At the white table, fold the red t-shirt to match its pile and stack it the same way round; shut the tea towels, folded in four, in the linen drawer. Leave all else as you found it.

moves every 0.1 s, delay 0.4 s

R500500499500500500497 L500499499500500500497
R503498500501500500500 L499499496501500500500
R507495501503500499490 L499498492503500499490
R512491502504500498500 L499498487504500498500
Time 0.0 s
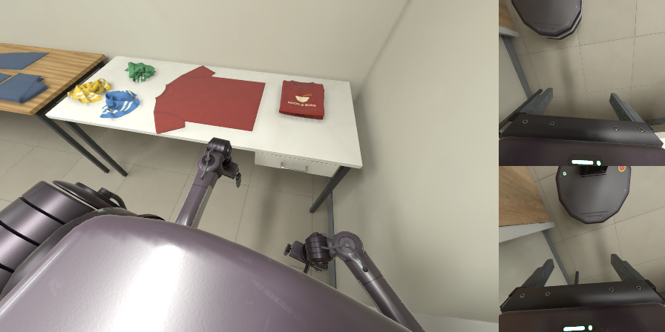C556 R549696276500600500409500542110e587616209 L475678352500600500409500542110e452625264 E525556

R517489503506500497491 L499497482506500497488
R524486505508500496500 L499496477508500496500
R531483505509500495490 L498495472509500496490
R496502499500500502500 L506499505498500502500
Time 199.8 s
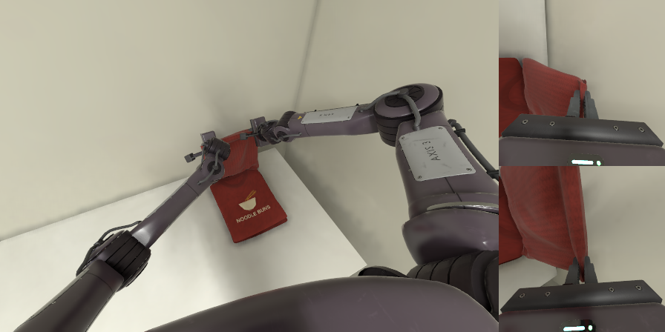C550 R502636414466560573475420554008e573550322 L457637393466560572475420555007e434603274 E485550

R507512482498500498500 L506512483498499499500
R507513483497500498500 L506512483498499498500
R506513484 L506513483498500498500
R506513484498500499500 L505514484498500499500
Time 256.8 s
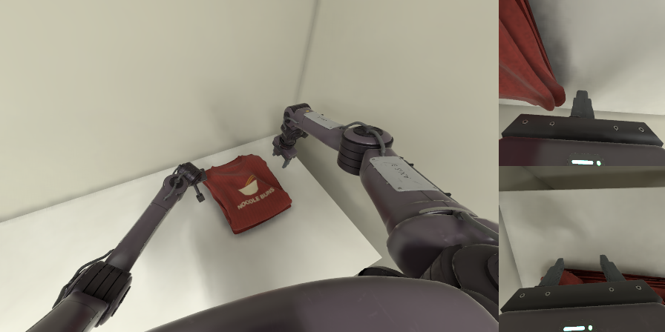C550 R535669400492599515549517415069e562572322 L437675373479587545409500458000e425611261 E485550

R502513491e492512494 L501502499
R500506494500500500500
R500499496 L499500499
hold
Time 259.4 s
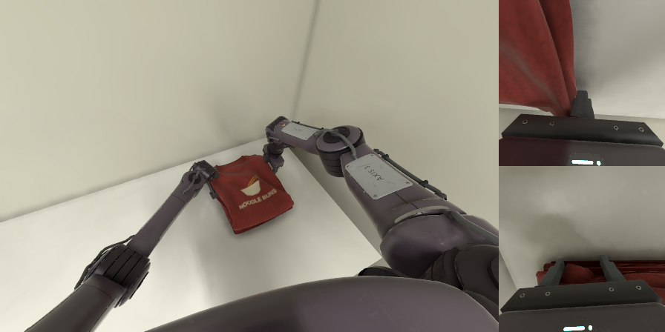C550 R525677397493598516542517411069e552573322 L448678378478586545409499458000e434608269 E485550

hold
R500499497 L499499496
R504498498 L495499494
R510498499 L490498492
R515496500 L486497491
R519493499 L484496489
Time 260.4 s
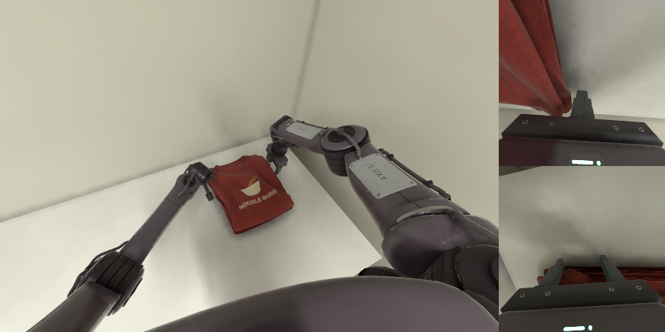C550 R530677397493598516542517411069e554572322 L444677375479586546409500458000e431610265 E485550

R509483482502496500500 L496482484500500500510e491503490
R508483483502496500500 L496483484e493502490
R508483484502497500500 L496483484500500500509e496503489
R508483483501497500500 L497482485e497504490
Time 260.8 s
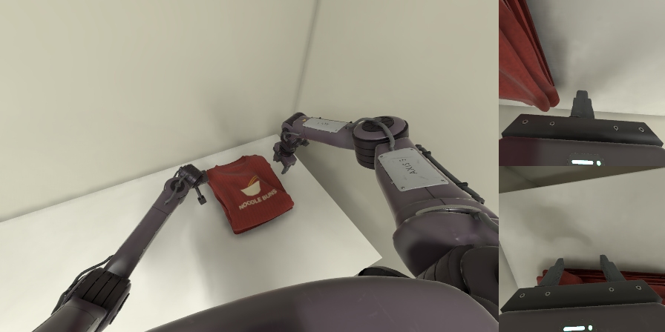C550 R537671393492598518545520413069e569566322 L439672369479586546409500458000e425613258 E485550

R508483483501496500500 L497482484500500500504e498505491
R509482483502496500500 L497483484e499505490
R509483483502497500500 L497483485e501504491
R507485486502497500500 L497485487e502503493
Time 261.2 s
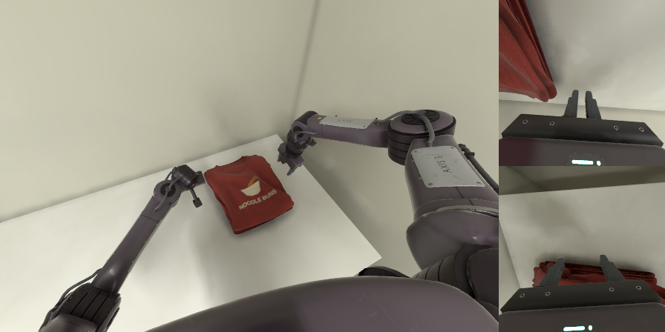C550 R541664387491597520549522416069e583560319 L438665363479586546409500458013e421615252 E485550

R506488488 L497488489500500500503e502502495
R504491491500498500500 L498491491
R502494494 L498493494
R501496496501499500500
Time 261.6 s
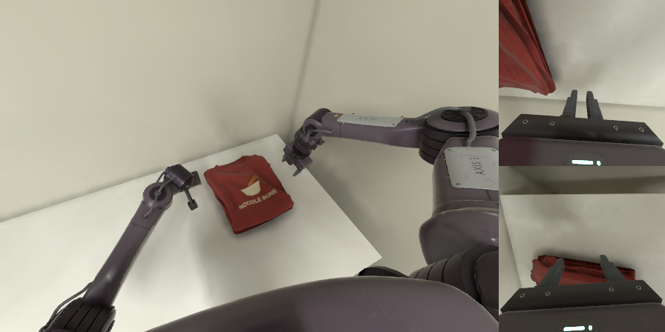C550 R544657380490597523554525419069e593555314 L437657356479586546409500458017e420617246 E485550

R500498498 L499498498
hold
hold
hold
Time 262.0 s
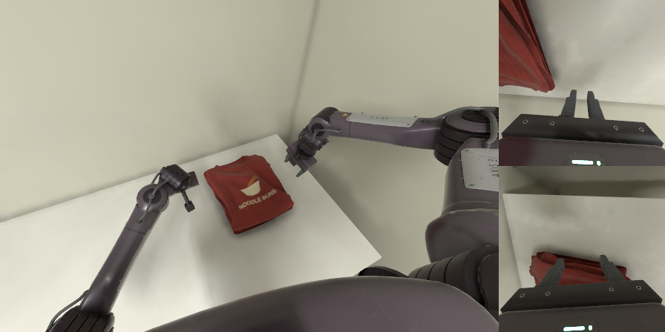C550 R546654377489597523556525421069e598554311 L436654354479586546409500458020e420619243 E485550

hold
L499500499
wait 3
B498500500
B493501501
B485502503
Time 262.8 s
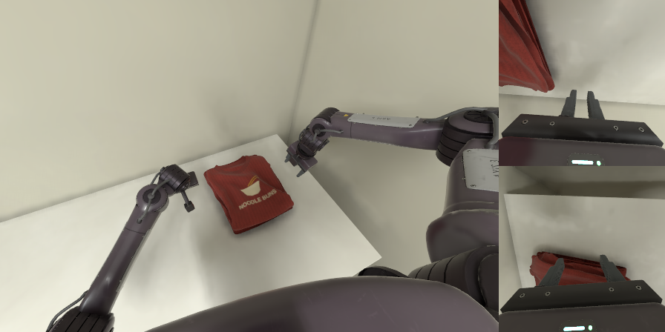C550 R546654377489597524556526421069e599553310 L436654353479586546409500458020e420619243 E485550

B476503505
L500498496 B468504506
B462505507
B456506508
B450507509
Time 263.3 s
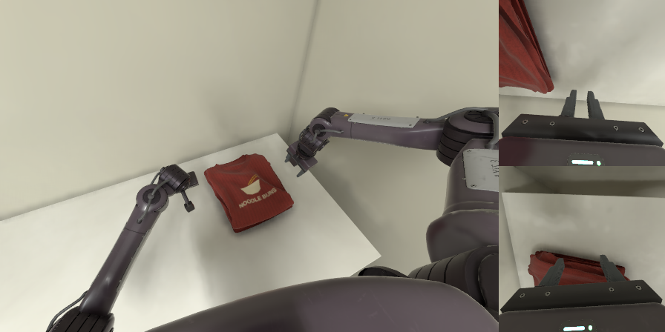C550 R546654376489597523556525421069e599553308 L436654353479587545409500458020e420618241 E485550

B444507510
B440507511
B437508512
B434509513
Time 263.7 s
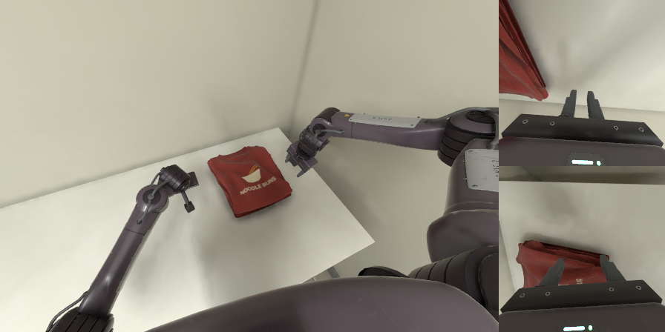C550 R546654376489596524556526421069e599553309 L436654353479586546409500458020e420619243 E485550

B432509513
B431508513
B431508513
L500499499 B432508513
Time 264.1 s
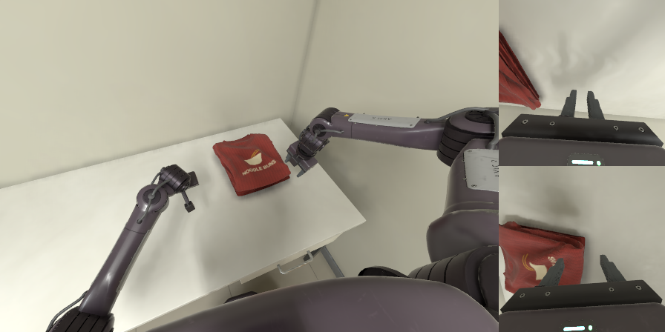C550 R546654377489597524556526421069e599553310 L436654353479586546409500458020e420619243 E485550

B434508512
B437508511
B440508511
B445507511
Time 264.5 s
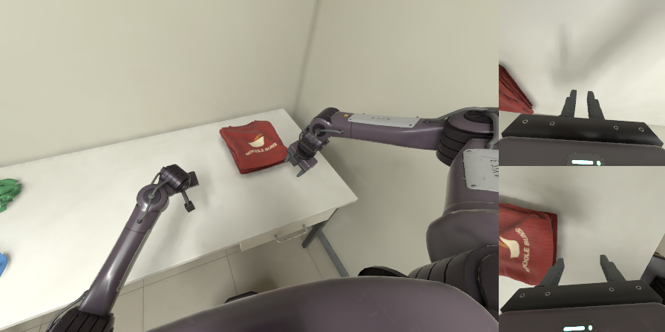C550 R546654377489597524556526421069e599553310 L436654354479586546409500458020e421619243 E485550

B450506510
B456506508
B463505506
B470504505
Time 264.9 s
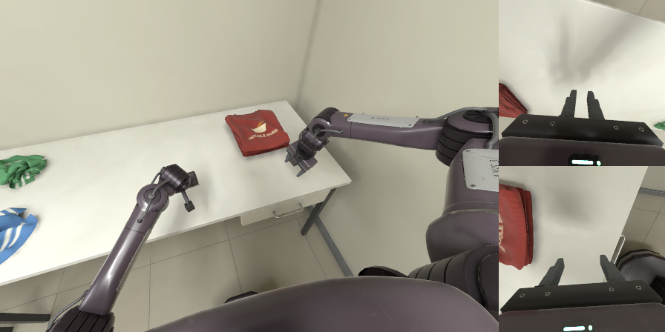C550 R546654377489597524556526421069e598554311 L436654354479586546409500458020e420619244 E485550

B477503505
B485502503
B493501501
hold
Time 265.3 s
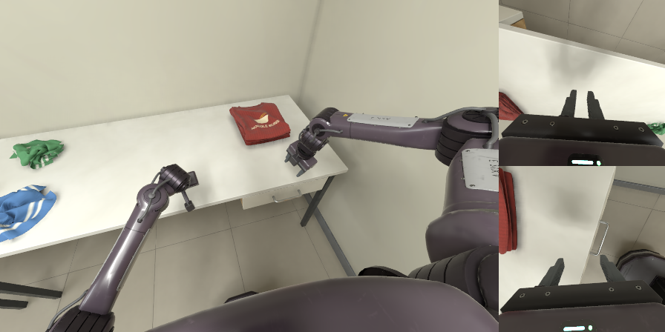C550 R546654378489596524556526421069e598554311 L436654354479586546409500458020e420619245 E485550

hold
hold
hold
hold
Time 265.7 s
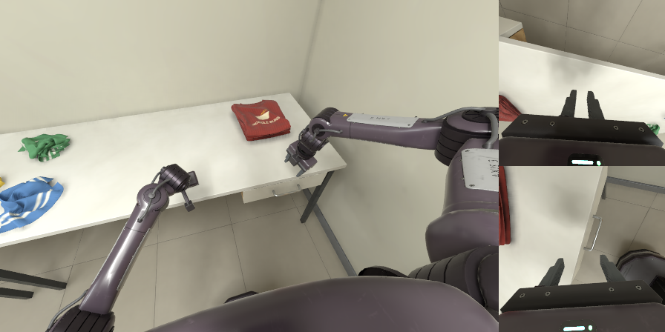C550 R546654378489596524556526421069e598554312 L436654354479586546409500458020e420619245 E485550

hold
hold
hold
hold
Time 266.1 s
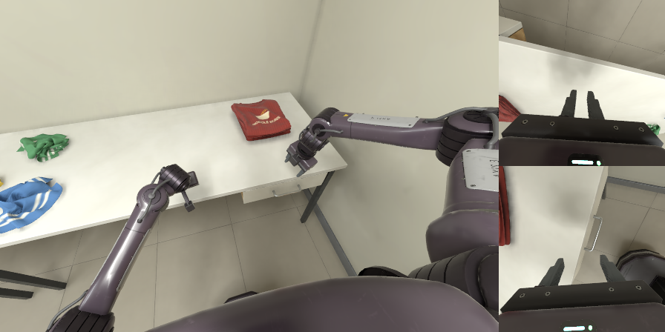C550 R546654377489597524556526421069e599553310 L436654353479587545409500458020e420618243 E485550

hold
E500506
E500517
E500523
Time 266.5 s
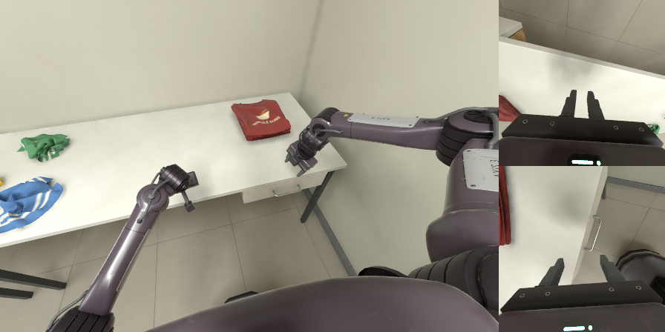C550 R546654377489597524556526421069e599553310 L436654354479586546409500458020e420619243 E485550

hold
hold
hold
hold
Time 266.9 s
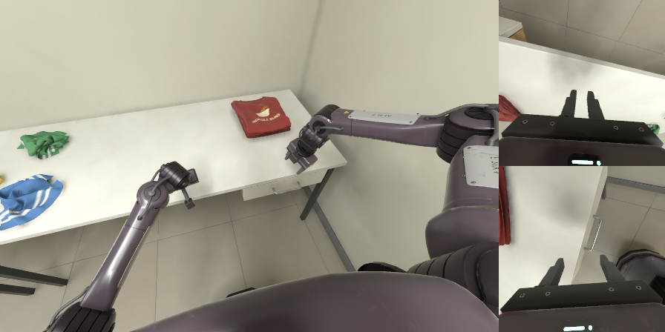C551 R546653377489597524556526421069e599553311 L436653354479586546409500458020e420618244 E485551

hold
hold
hold
R502501495502501501500
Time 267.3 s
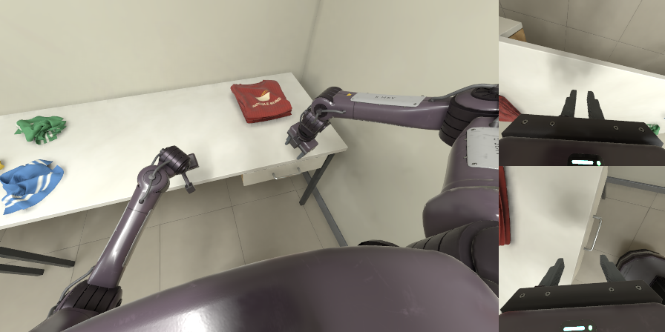C555 R546652378489597524556526421069e599552311 L436652355479586546409500458020e420617245 E485555

R504504490504502502497
R507506485507504503500
R508508482509505505500
R510512477511506507494
R512514473513507507493
R513514471513508507500
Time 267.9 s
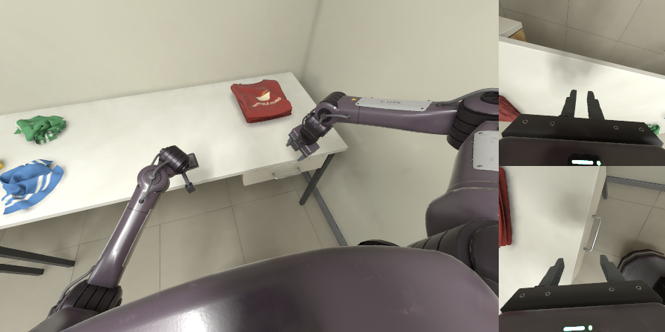C555 R548654376488595528554530421069e602553309 L436652355479586546409500458020e420617244 E485555

R512513472513508508496
R512514473514508508500
R511515475514508508496
R510516479514508508500
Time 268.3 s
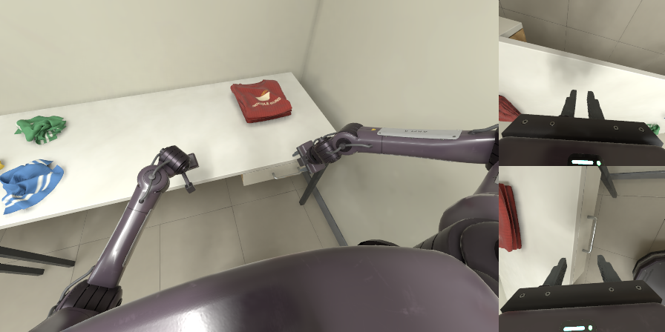C555 R552659366483587546542548423059e613556297 L436652355479586546409500458020e420617245 E485555

R508517485514508507500
R504523493515505506500e486532513
R500528500516503506496e480544513
R497531508515501505500
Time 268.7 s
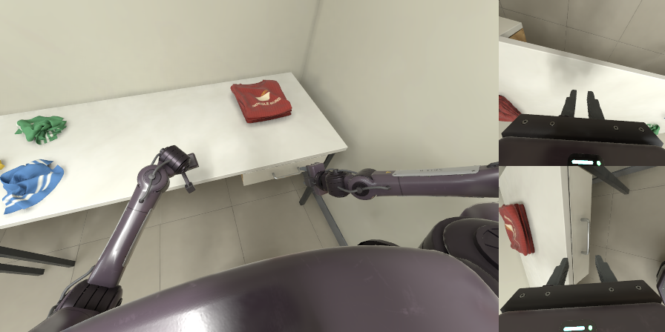C555 R558666355480574564526567431051e620558286 L436652355479586546409500458020e420617245 E485555

R493531515514500504500
R490531519513500504500
R490530519512501503500
R492526517511500503500
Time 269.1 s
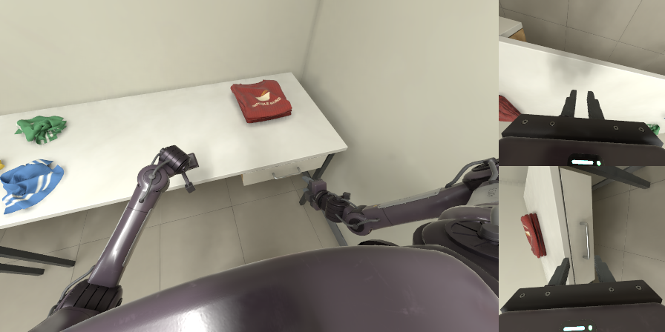C555 R560678352479557579515582445047e614571290 L436652355479586546409500458020e420617245 E485555

R493521514509500503497
R495515510506501502500
R497510506504501501500
R498504503
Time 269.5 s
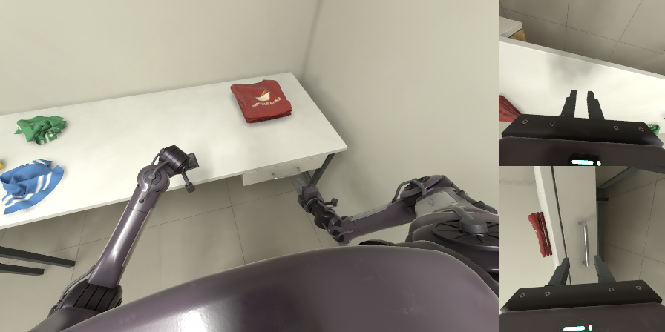C555 R556692360476540589511592462047e600592293 L436652355479586546409500458020e420617245 E485555

R499501501501500500500
hold
hold
hold
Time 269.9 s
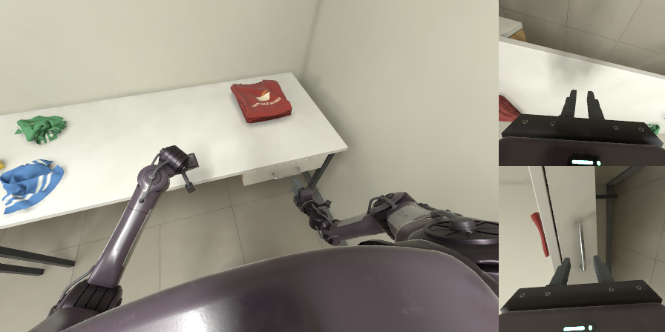C555 R555699364475531592508595470044e588605289 L436652355479586546409500458020e420617245 E485555

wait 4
R500499500
hold
hold
hold
R498499502
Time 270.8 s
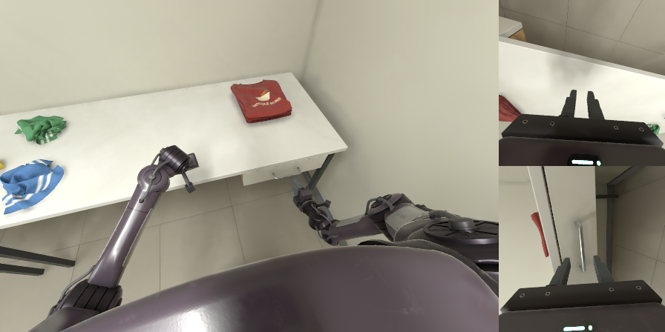C555 R555699365475531592508595470044e587606289 L436652355479586546409500458020e420617245 E485555

R498500505
R497502510
R496504513500500499497
R494505516
R494505520500500500500
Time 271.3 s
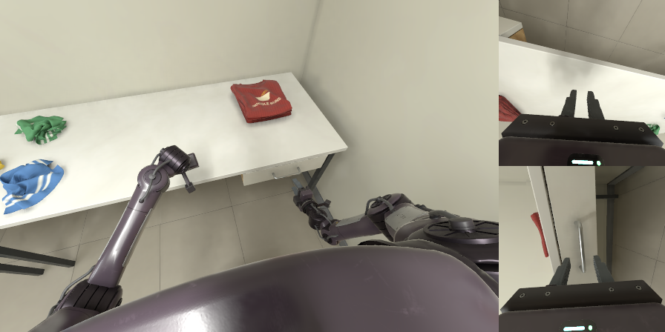C555 R555699366475531592508595470044e586606289 L436652355479586546409500458020e420617245 E485555

R493506521
R494506520
R495504515
R499505507499501499500e473510495
